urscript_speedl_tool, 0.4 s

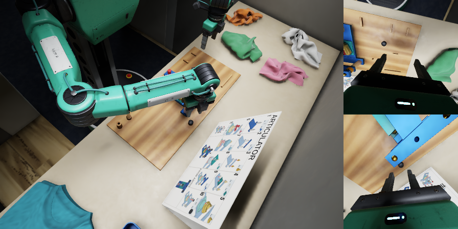R 140 705 414, -1 100 0, 93 1 36, 38. L 220 660 772, 0 100 0, 62 0 79, 80. Base. Camera 1612, 6 87 49, 100 -7 0

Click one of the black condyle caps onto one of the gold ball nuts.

speedl(in_tool([0.000, 0.001, 0.148, 0.00, -0.01, 0.01]), a=5) # right
rq_move(166) # right
speedl(in_tool([0.000, 0.000, 0.000, 0.00, 0.00, 0.00]), a=5) # left
rq_move(70) # left
set_base([0.000, 0.000, 0.000])
